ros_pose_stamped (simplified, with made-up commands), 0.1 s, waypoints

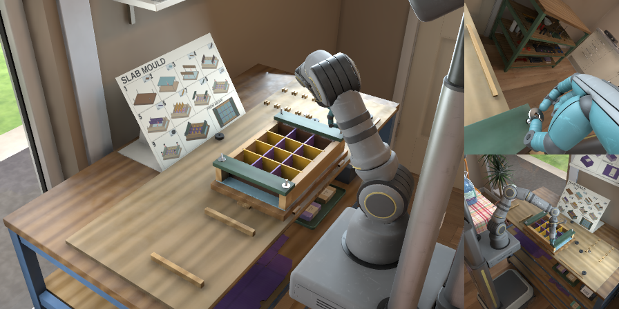R 305 -315 116, 5 -10 -99, -86 -50 0, 8, tips 14 24 90, 15 53 92, 5 38 54. Base. Camera -187 883 879, 49 -67 -56, -81 -59 -1
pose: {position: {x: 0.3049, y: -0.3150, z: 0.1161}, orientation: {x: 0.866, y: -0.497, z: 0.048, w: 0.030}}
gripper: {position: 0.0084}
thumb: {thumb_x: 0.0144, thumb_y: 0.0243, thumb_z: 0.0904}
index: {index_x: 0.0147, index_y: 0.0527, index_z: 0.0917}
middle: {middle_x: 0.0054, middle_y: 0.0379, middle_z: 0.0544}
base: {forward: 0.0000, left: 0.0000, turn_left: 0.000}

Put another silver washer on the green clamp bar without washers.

pose: {position: {x: 0.3050, y: -0.3153, z: 0.1134}, orientation: {x: 0.866, y: -0.497, z: 0.048, w: 0.029}}
gripper: {position: 0.0000}
thumb: {thumb_x: 0.0151, thumb_y: 0.0269, thumb_z: 0.0894}
index: {index_x: 0.0152, index_y: 0.0481, index_z: 0.0897}
middle: {middle_x: 0.0054, middle_y: 0.0369, middle_z: 0.0552}
base: {forward: 0.0000, left: 0.0008, turn_left: 0.000}
